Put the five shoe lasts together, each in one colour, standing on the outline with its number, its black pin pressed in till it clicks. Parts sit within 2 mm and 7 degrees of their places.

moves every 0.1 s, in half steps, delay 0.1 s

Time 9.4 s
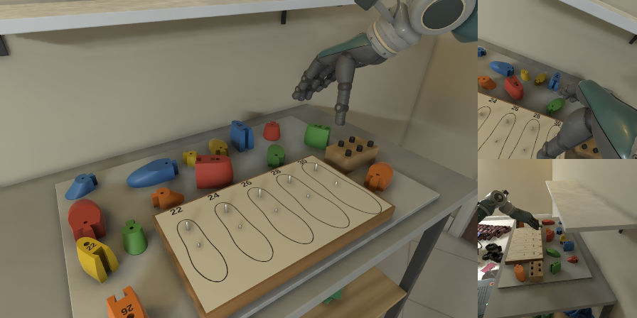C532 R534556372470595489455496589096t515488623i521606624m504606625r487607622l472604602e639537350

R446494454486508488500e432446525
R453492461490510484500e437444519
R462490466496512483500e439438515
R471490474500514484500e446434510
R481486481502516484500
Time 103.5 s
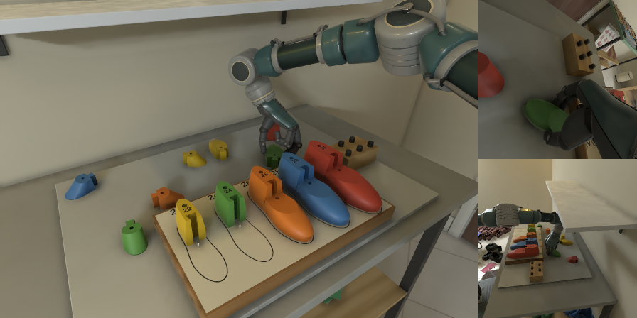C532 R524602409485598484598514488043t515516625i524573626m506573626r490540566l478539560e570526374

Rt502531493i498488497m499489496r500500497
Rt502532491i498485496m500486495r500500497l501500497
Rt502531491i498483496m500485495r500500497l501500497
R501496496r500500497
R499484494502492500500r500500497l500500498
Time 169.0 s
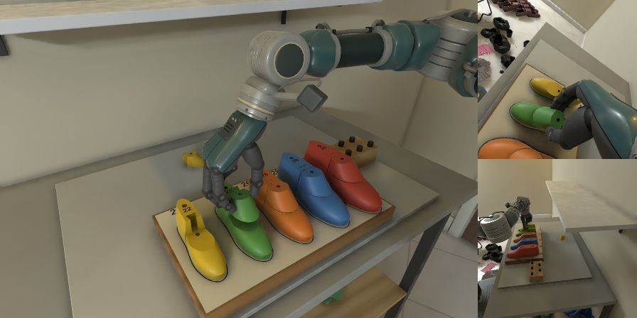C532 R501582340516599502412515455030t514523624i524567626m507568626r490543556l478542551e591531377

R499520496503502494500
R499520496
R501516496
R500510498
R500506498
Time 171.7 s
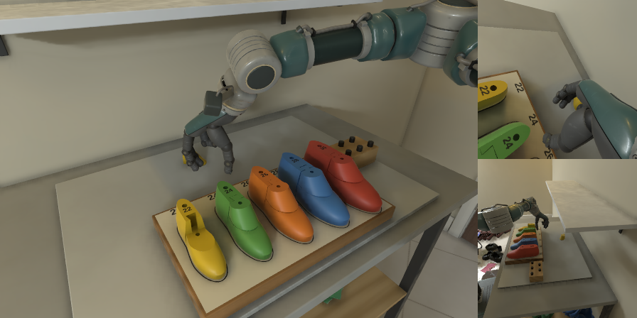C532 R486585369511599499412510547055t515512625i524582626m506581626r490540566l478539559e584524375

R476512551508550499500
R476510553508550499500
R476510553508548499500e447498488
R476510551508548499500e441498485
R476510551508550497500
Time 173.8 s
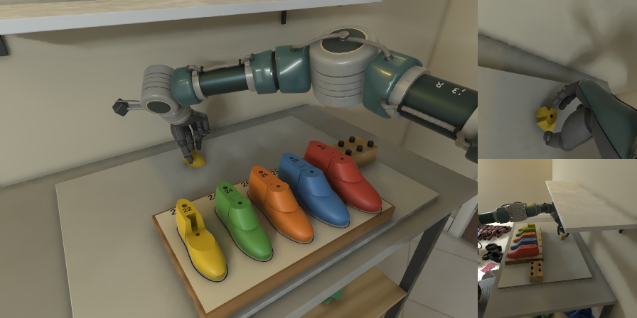C532 R470600406517598499506500600046t515516625i524577626m506577625r490540566l478539559e541536362

R500510498t500504500i500494500m500495500
R501504496t500504500i500493500m500495500
Rt500504500i500493500m500495500
Rt500505500i500493500m500495500
Rt500500499i500498500m500494500
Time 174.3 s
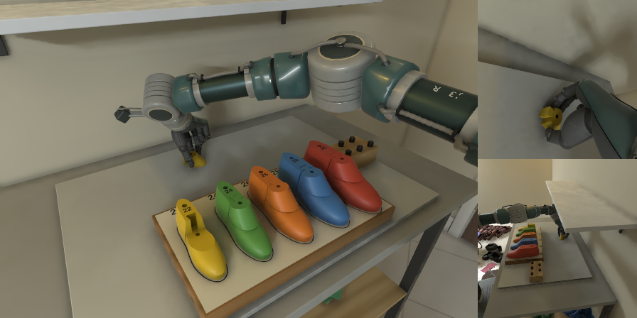C532 R470603406517599499506500600032t515521625i524568626m506569626r490540566l478539559e541537362

Rt501506499i499496499m500498499
Rt501515497i499493498m500495498r500500498l501500498
Rt502524494i498489496m500492496r500500497
Rt502525493i498488496m500490496r500500497l501500497
R501496496t502525493i498487496m500489496r500500497
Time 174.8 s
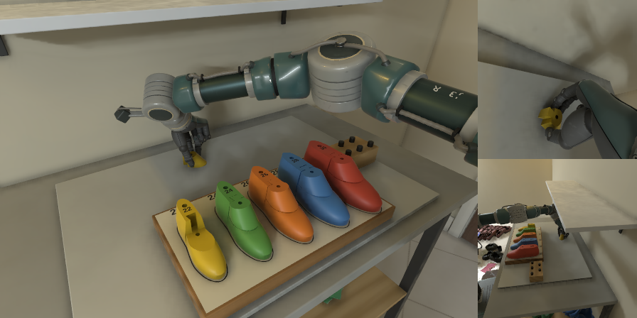C532 R470603406517599499506500600029t515522624i524565626m506567625r490540564l479539558e541537362

R504482486500504498500r500500497l501500498
R506466473498510500500r500500497l500500498
R510458443496520501500r500500497l500500498
R516458417492530501500
R519456398490538501500t503524493r500501497l500501498e495468489
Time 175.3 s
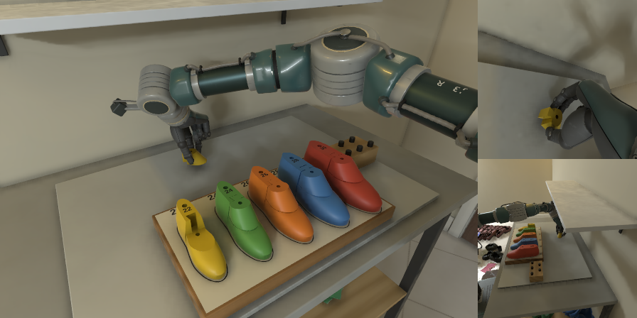C532 R472598400517599496514502599028t514523624i524565626m507567625r490540560l479539554e542534362

R522454390490542503500
R522456386490544503500
R524458386490544503500r499501499l500501499e497470490
R523456384489544505500e497444479
R523458382489544505500e500434474
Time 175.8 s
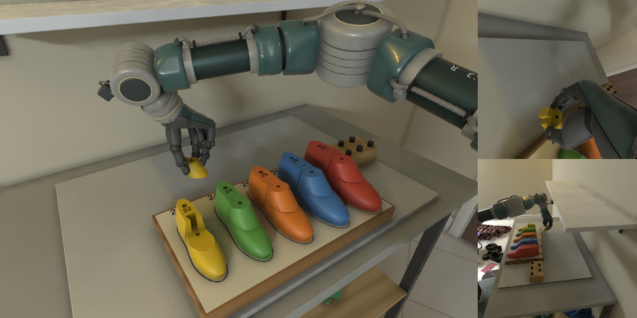C532 R477586371509598482549511586028t515523624i524565626m507567625r490541557l478541552e542525361

R525466382489544505500r500501499l500501499e501444476
R527476385491544507500e505446477
R526486393491540507500e509458483
R522492402493536505500e505466482
R516504430495526503500e501470482
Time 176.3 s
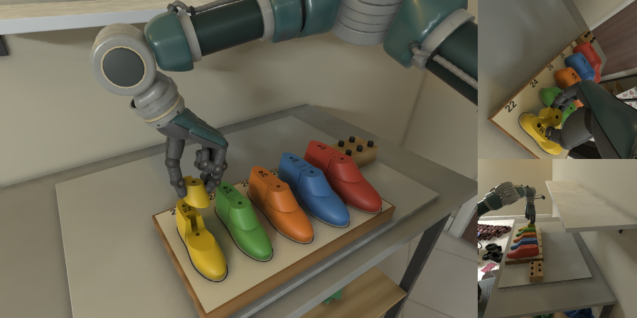C532 R483579341495596474578520560028t515523624i524565626m507567625r490542556l478542551e544510355

R509510455495516503500e500482488
R503508478
R501504492
hold
hold
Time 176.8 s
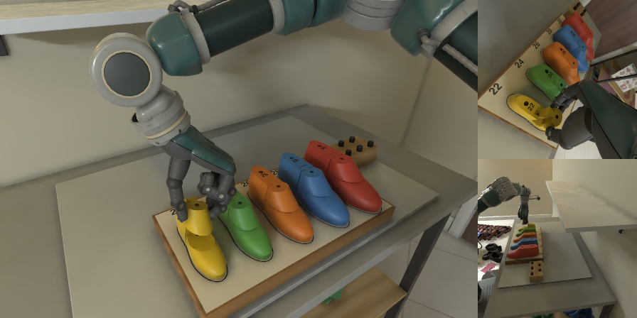C532 R485580330489596473584524548028t515523624i524565626m507567625r490542556l478542551e544505352

R500498500500502500500
R500500500498504500500
R500508500
R500512498
R500510498
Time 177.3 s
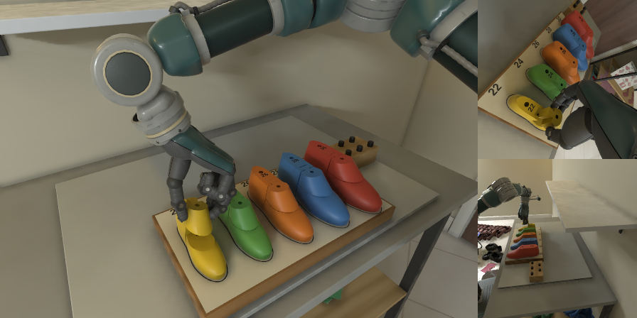C532 R485581331488595472585524546028t515523624i524565626m507567625r490542556l478542551e544506353

R500506498502500498500
R500502500
R502500500503500496500
R502500500505500491500
R498502498508500487500
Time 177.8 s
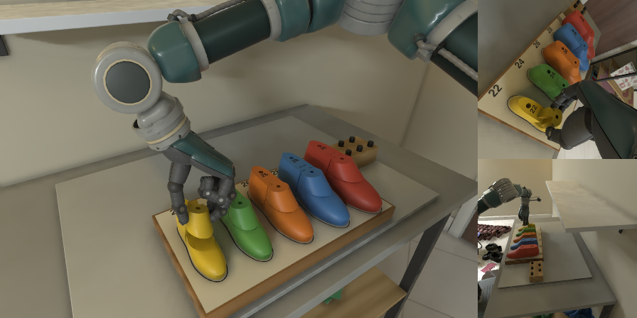C532 R485582331490596473586522546028t515523624i524565626m507567625r490542556l478542551e544507353

R497502495508500487500
R496502497507500491500
R496502497507500491500
R497502495507500491500
R497504493505500491500t504524493r500501500
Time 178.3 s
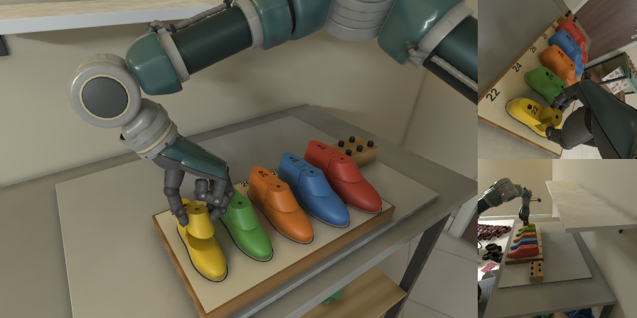C532 R485583332500598479587510548028t515523624i524565626m507567625r490542556l478542551e538508348

R497504493505500493500e483516493
hold
hold
hold
R500508498503498494500
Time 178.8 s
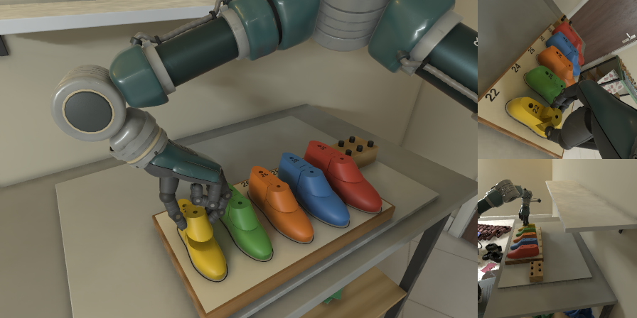C532 R484584331505598482588504548028t516523624i524566626m507566625r490543556l478542551e534510346

R499516496505494491500e480526495
R499520496e485532504
R500520498e493528509
R502516498e497524510
R502512498e497522510
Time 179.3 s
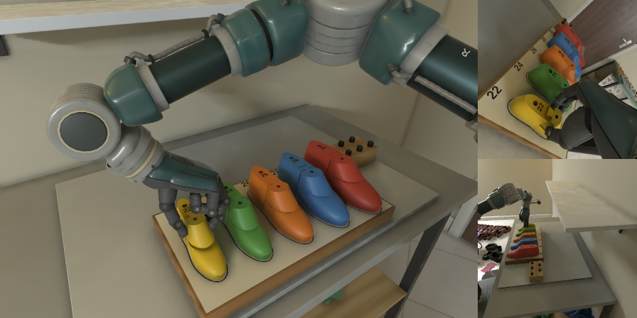C532 R484588331510598485586499550028t516523624i524566626m507566625r490543556l478542551e532515347

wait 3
Rt501512497i499493498m499494498
R500500498t501500500i500499500m500499500
Rt500499500i500501500m500501500
Rt500499500i500502500m500502500
R501498496t500499500i500502500m500503500
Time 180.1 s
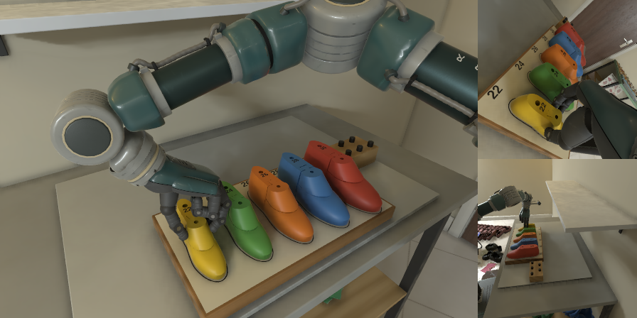C532 R485589331509598485586499550032t516520624i524567626m506567625r490543556l478542551e532517348

R502492498t500498500i500503500m500503500
R504474499t500496500i500507500m500506500r500499502l501498502
R508456503502496500500t499498500r500498506l500499503e513466494
R520452513502490502500t499500500r500499505l501498505e527442492
R537458526499484506500r500499503l500499504e547428499
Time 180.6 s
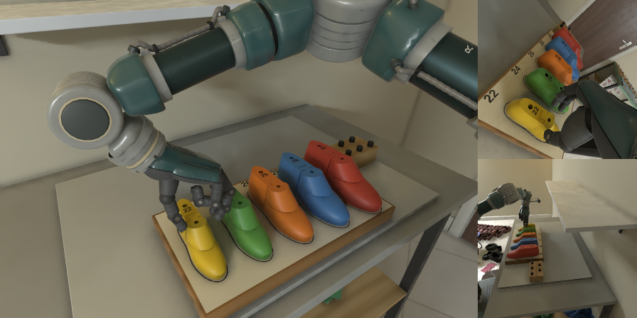C532 R486583332509599486585499552042t515517624i524574626m506574625r490541560l478541553e533514347

R560478545499474508500r500500502e571442524
R578496560501466508500t500501500r500500502l500500502
R584500573503458507500r500500502
R586496579503454505500r500500502l501500502
R585494581504454503500r500500502e617488545
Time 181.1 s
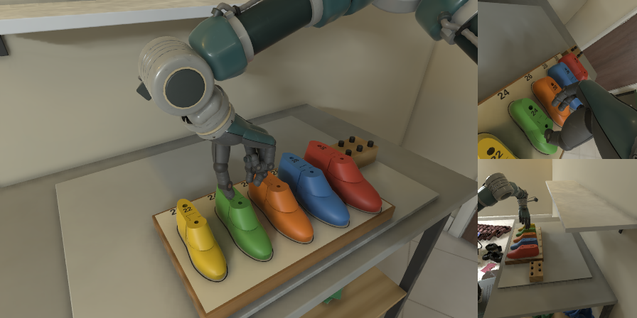C532 R504579347507599488566504575041t515519624i524575626m506575625r490541564l478540558e554500355

R585494581506454503500e624494538
R586496579506454503500r500499501l500499501e634514539
R588498579504454503500r500499501e646534539
R587500581504454503500e656544527
R586498579504456503500
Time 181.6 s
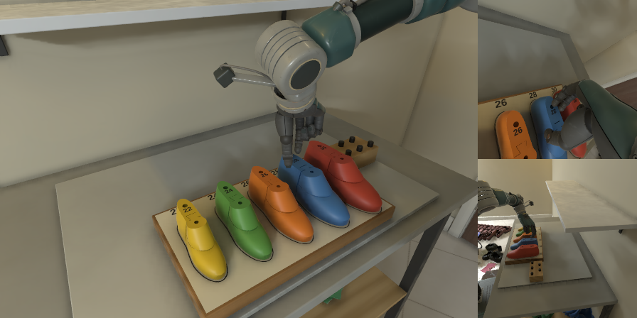C532 R528578370507600494527504596041t515519624i524575626m506575625r490540566l479539560e590502366

R582498574503456505500e659588505
R579500570501458504500e650612495
R575506567502462502500e634614481
R569510565502464502500
R566512560502466502500
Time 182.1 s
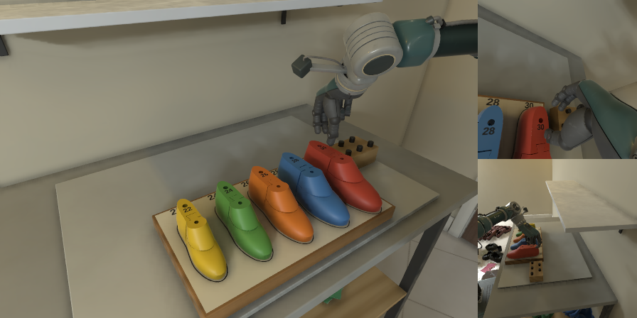C532 R549578390504600498489503599041t515519624i524575626m506575625r490540566l479539560e630525365

R564514558501466504500
R565518556501466504500
R563520554502468502500
R556520548502470502500
R546520543502474502500
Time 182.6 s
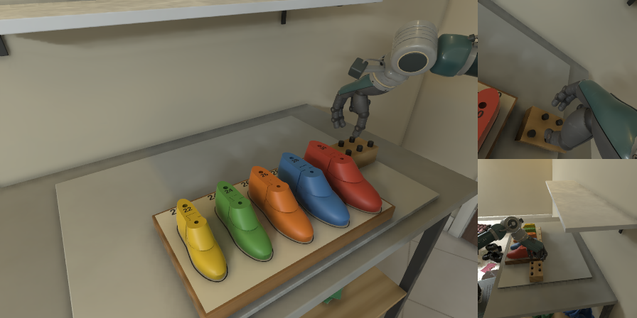C532 R566583405502600499459501591041t515519624i524575626m506575625r490540566l479539560e651546353

R534520531502482502500
R522520517500488502500
R511512506500494500500
hold
hold
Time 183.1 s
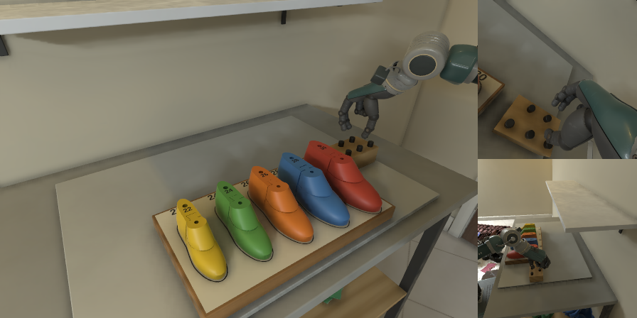C532 R573588412500600500448500585041t515519624i524575626m506575625r490540566l479539560e655552348

R498498498
R498500498t500503500i499495500m500497500
R498510498t500505500i499493500m500495500
R499518496500498502500t500505500i500493500m500495500
R499520496t500504500i500493500m500495500
R498518498t500504500i500493500m500495500
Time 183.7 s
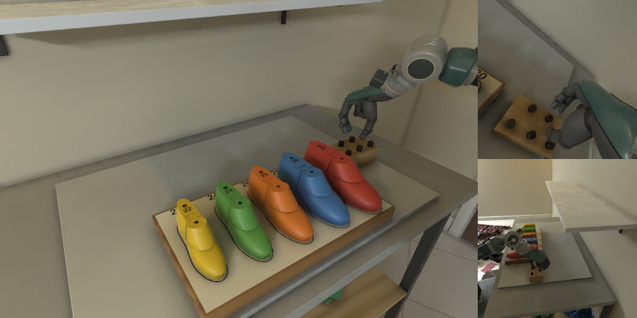C532 R573590412500600500447500585031t515523624i524568626m506570625r490540566l479539560e656552348

R498512498t500504500i500493500m500495500
R498506498t500504500i500493499m500494500
Rt500505500i500493499m500494500
Rt500505500i500494500m500494500
Rt500505500i500495500m500494500
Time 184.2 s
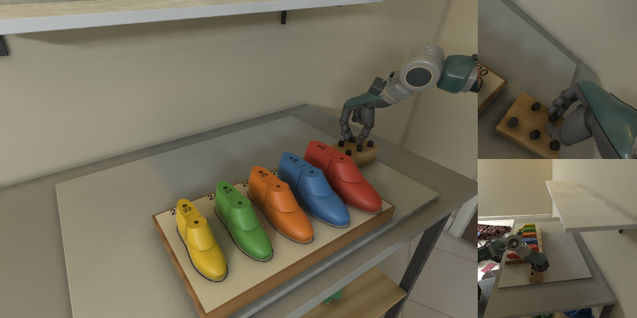C532 R572593412499600499447500585016t515529624i524557625m506562626r490540566l479539560e656552347

Rt500505500i500500499m500494500
Rt500505500m500494500
R501500496t500502499i499498499m500499499
Rt500507497i499494499m500497497r500500499l500501499
Rt500511496i498492498m499494496r500500497l501500497
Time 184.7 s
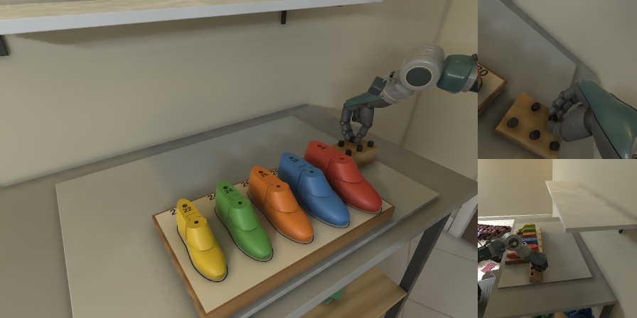C532 R572593412499600500447500585007t516534625i524556625m506556627r490540566l479539560e656552347

Rl501501497
Rt501510497r500500497
R500498498i499494498r500500497l501500498
R500492498r500500497l500500498
R501484496r500500497l500500498
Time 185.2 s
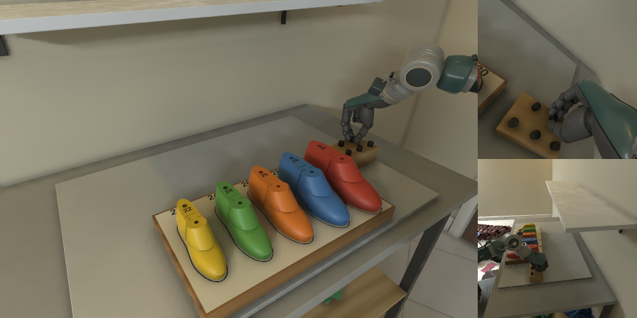C532 R572593412499600499447500585005t515535624i523554625m506555625r490540562l479540556e656552347

R501472496
R501462496r500501497l500501498
R500454498
R499450496
R494450487500498500500t501511497i499494498r499501499l500501498
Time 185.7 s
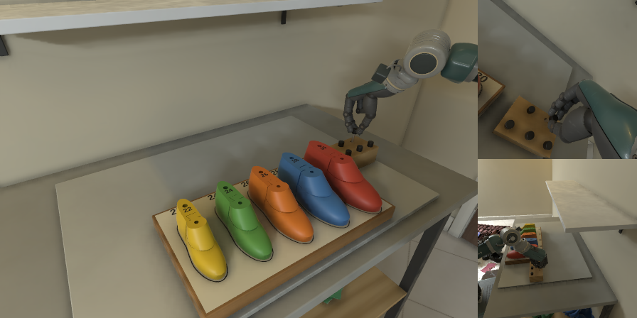C532 R572586412499600500447500585005t515535624i524554625m506555625r490541558l479540553e655551348

R488456474500494500500t501510497
R476464454500486498500r500501499
R467468435500480500500r500501499
R457470417500474500500
R453470406500472500500
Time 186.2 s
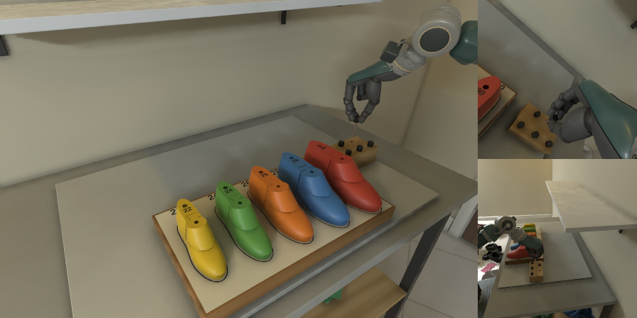C532 R568575403500600500440500580004t515535624i524553625m506555625r490542556l478541551e654550349

R451470404500470500500t501512497i498494498r500501499
R453472406500470500500t501513495m500494497
R460476415498474500500t502515495i498493497m500493497
R466484428498480500500i498492497
R475496450500486502500
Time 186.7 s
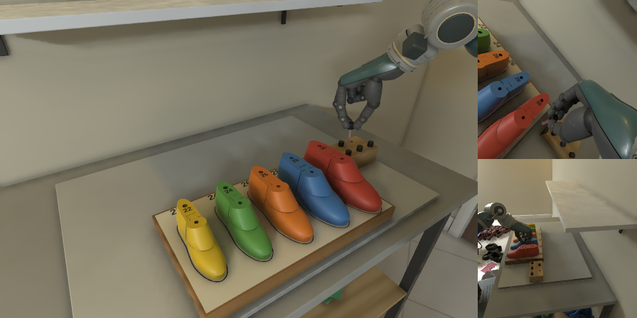C532 R556568379500600500421500561004t515536624i524553625m506555625r490543556l478541551e652546352

R484506469500490502500
R494506485
hold
hold
R499498496501500494500
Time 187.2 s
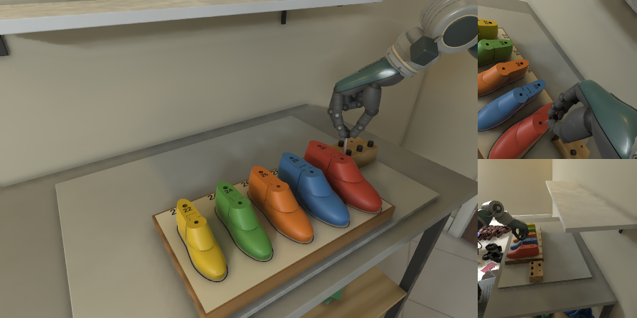C532 R552568372500600500416500555003t515536624i524553625m506555625r490543556l478541551e651545353

R497498495503500490500
R497504495
R499508496502500498500
R501510496
R500510498
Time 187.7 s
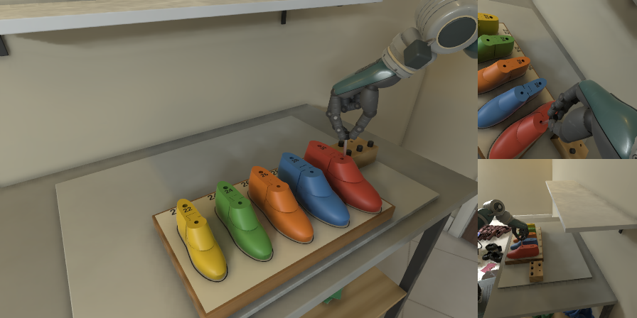C532 R551569372504600501416503555003t515536624i524553625m506555625r490543556l478541551e649543354

R500512498
R500514498
R500514498
hold
hold
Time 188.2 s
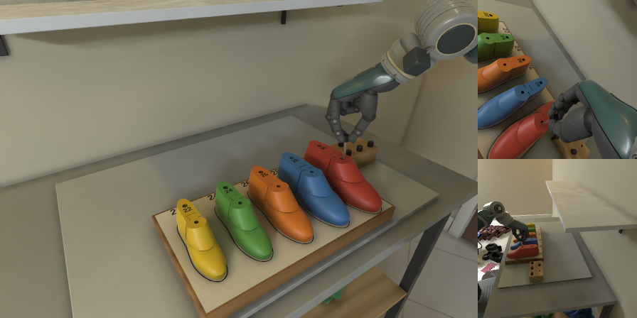C532 R551570372503600502416502555003t515536624i524552625m506555625r490543556l478541551e650544354

R502502498
R500492498
R500482498
R499476496
R499486496
